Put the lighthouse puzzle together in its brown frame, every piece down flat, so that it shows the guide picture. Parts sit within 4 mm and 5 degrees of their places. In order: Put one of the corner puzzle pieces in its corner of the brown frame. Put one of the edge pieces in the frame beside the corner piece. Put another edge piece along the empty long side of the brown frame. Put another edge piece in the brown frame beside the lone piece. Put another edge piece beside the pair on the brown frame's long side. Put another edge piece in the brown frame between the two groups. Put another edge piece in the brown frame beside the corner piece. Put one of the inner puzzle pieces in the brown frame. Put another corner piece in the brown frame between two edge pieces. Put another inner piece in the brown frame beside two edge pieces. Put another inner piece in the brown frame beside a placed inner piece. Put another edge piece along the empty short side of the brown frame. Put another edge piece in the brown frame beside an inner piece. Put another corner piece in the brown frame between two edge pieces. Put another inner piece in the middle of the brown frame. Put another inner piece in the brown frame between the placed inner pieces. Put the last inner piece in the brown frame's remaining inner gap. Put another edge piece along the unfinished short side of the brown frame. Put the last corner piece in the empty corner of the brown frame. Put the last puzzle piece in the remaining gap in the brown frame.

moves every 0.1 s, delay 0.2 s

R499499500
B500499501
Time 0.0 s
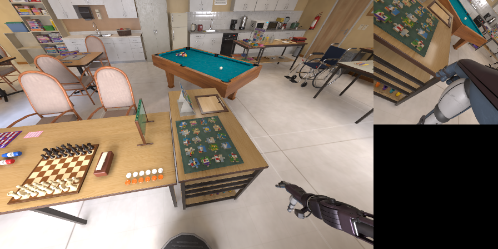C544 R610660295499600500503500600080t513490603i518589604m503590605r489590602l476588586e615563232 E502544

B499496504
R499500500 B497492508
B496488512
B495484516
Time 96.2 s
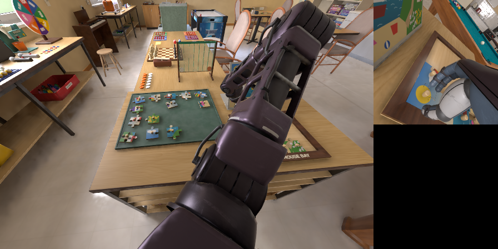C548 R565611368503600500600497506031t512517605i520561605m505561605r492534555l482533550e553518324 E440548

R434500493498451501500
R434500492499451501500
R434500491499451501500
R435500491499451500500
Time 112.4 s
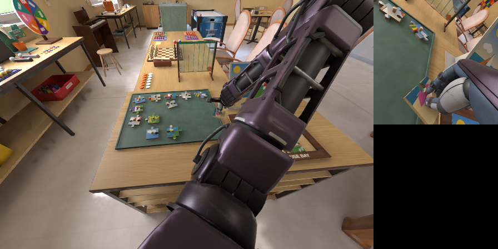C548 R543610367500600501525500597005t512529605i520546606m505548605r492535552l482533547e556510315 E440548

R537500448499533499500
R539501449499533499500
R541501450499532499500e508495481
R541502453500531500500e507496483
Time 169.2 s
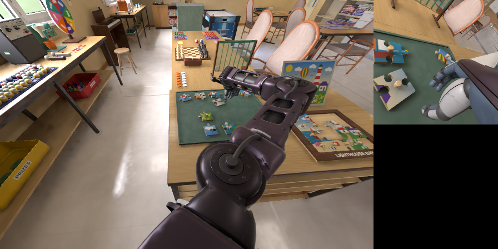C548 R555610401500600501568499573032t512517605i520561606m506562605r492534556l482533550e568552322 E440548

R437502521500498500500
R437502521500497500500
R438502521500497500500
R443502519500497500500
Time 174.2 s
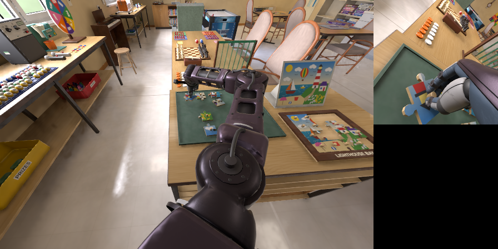C548 R505610407501600501504499600005t513530604i520547605m505549605r492535552l482534546e550554335 E440548

R517499472500461500500e529500477
R517500472499460500500e524501479
R517500472499460500500e518507482
R517500473499461501500
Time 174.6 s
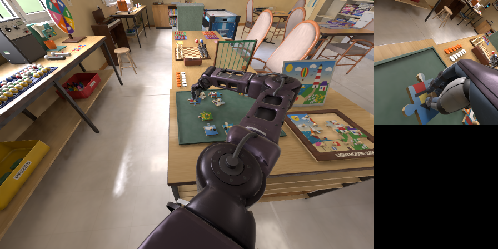C548 R512609396501600500451500587005t513530604i520547605m505549605r492535552l482534546e565553325 E440548

R516500473499460501500
R516500473500461501500
R516500472500460500500
R516499472499461500500
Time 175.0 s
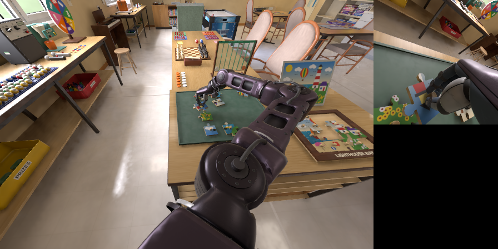C548 R519610385500600500412500548005t513530604i520547605m505549605r492535552l482534546e572557318 E440548

R516500472499460500500t499503499m500498499r500500499e498497503
R516500473499460500500e497487504
R515500474499462500500e496482506
R513500477499466500500
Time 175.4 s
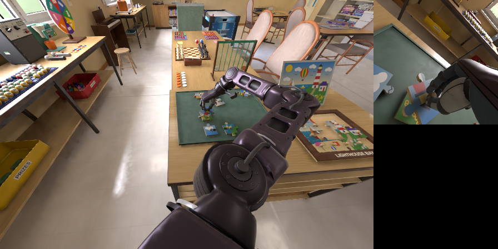C548 R526609374500600501400500494005t512530604i520547605m505549605r492535551l482534546e573558316 E440548

R511502482500473499500e491473509
R507503487500481499500e491474508
R503503492499489500500e493485505
hold
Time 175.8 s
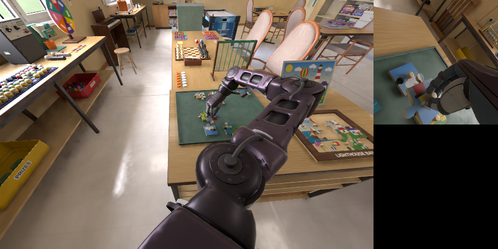C548 R532610364500600501414500449005t512530604i520546605m505549605r492534551l482534546e572549318 E440548

Rt501504499
hold
R499500499
hold
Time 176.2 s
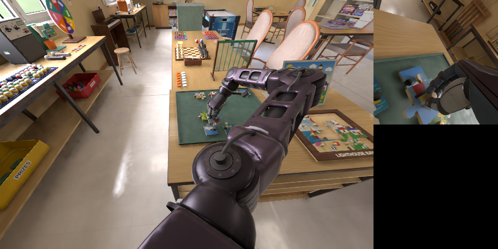C548 R533611362499600500419499441005t512530604i520546605m505549605r492534551l482534546e570545319 E440548

B497498500
B492495500
B486490500
B480486500
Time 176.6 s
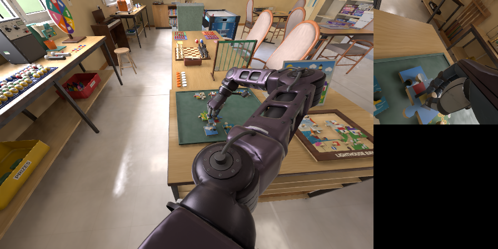C548 R533611362500600500419500441005t512530604i520546605m505549605r492534551l482534546e571545320 E440548

B475483499
B470480499
B465477500
B460473500
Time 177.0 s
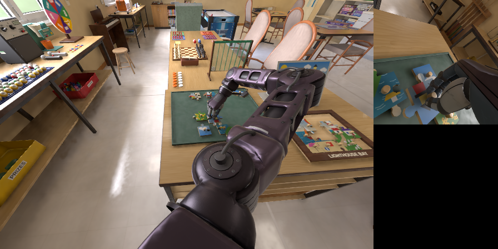C548 R533611362500600500419499441005t512530604i520546605m505549605r492534551l482534546e570545320 E440548

B456470499
B453467499
B450466499
B446464499
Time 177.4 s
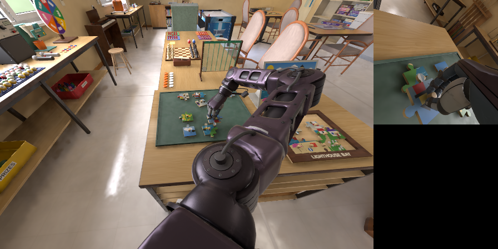C548 R534611363500600500419500441005t512530604i520546605m505549605r492534551l482534546e571545320 E440548

B444462499
B442460499
B440459499
B440460500
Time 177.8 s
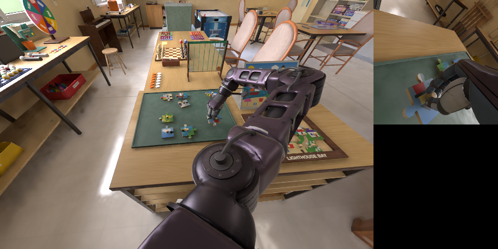C548 R533611363500600500419500441005t512530604i520546605m505549605r492534551l482534546e570545320 E440548

B440460500
B440459499
B442460499
B443461499
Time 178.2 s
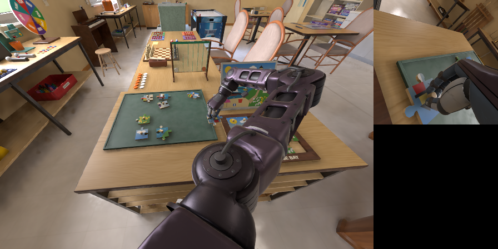C548 R533611362500600500419499441005t512530604i520546605m505549605r492534551l482534546e570545320 E440548

B445463499
B448465499
B451467499
B454469499
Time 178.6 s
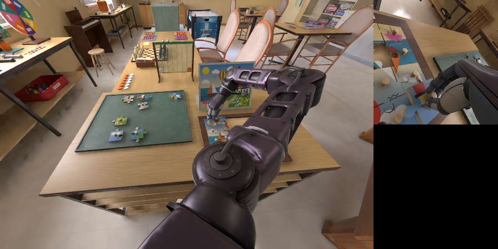C548 R533611362499600500419499441005t512530604i520546605m505549605r492534551l482534546e570545319 E440548

B458471500
B463474500
B467477499
B473482499
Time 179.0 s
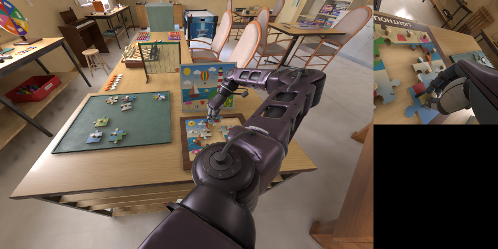C548 R533611362499600500419499441005t512530604i520546605m505549605r492534551l482534546e569545320 E440548

B478485500
B483488500
B489492500
B494497500
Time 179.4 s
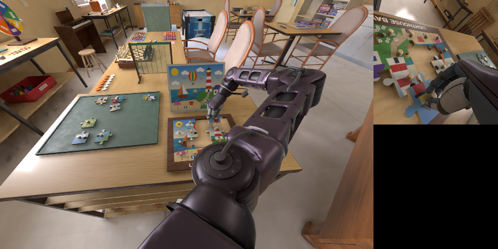C548 R533611362499600500419499441005t512530604i520546605m505549605r492534551l482534546e570545320 E440548

hold
hold
hold
hold
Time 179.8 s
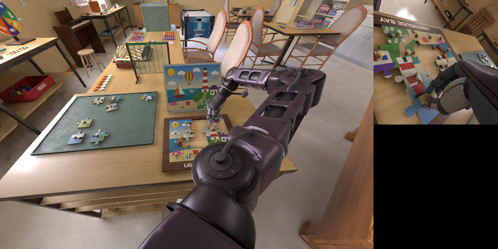C548 R533611362499600500419499441005t512530604i520546605m505549605r492534551l482534546e570545320 E440548

R495502501
R489504502
R487505503500501500500
R489504503
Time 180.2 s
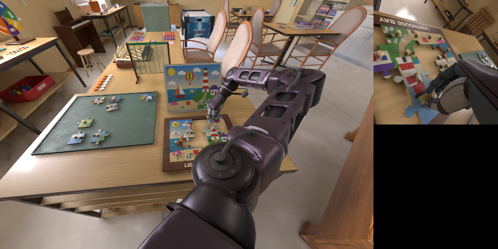C548 R533611363499600500419499441005t512530604i520546605m505549605r492534551l482534546e570546320 E440548

R494502502
hold
hold
Rt502504499
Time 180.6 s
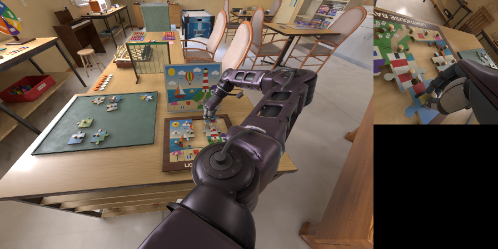C548 R529613364499600500419499442005t512530604i520546605m505549605r492534551l482534546e568547322 E440548

hold
hold
hold
R498500500
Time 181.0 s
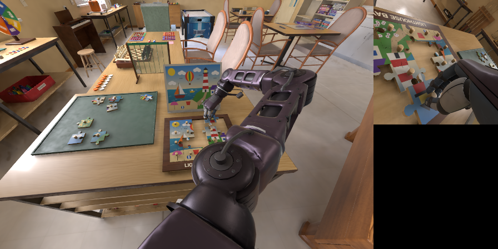C548 R529613364499600500419499442005t513530604i520546605m505549605r492534551l482534546e568547322 E440548

hold
hold
hold
R499501499500499500500
R499503499500498500500
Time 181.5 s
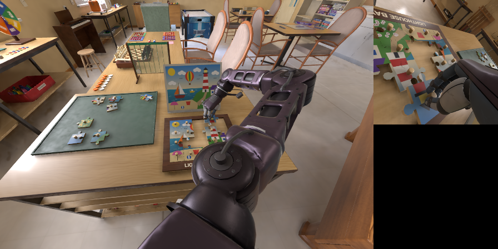C548 R529613364499600500419499442005t513530604i520546605m505549605r492534551l482534546e568547322 E440548

R499505499500496500500
R499505499499496501500
R499505499499497501500
R499505499t500504499
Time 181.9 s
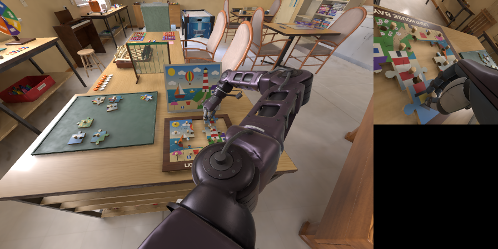C548 R529615364499600499421499439005t513530604i520546605m505549605r492534551l482534546e567547323 E440548

R499506499500499500500
R499505499
R499504500500499500500
R499503500
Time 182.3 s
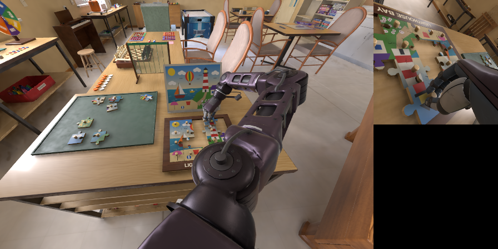C548 R529617364498600498423498437005t513530604i520546605m505549605r492534551l482534546e566548324 E440548

R499503499
R499504499
R499504499
R499504499
